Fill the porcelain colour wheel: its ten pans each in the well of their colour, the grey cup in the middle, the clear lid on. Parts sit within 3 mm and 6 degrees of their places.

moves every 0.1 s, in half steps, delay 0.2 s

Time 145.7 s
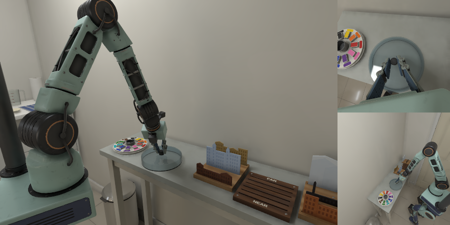C516 R483610474511585551598500479023e446471417

R495458506
R482442516
R465434533
R449448549
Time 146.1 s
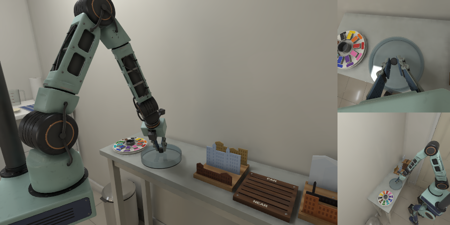C516 R483606475511585551598500479023e444468413

R436466561
R430486566
R428494568
R428500568
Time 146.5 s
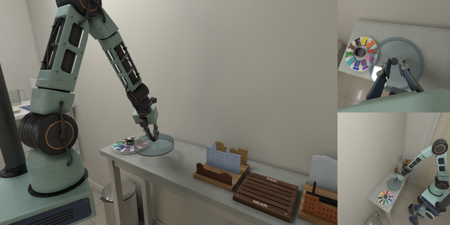C516 R472595484511585551598499479023e437463407

R430500566e497512529
R430500566e522516523
R431500565e524520525
R431504565
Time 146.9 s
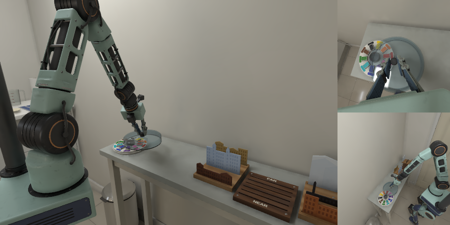C516 R456595499511585551598499479023e435465413

R433510562502498501500
R454522543
R475532524
R492528509
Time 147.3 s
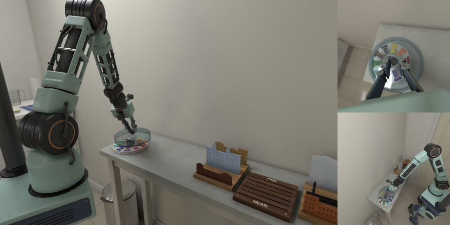C516 R441597513511586551598500479023e437470421

R499520502
R500512500
hold
hold
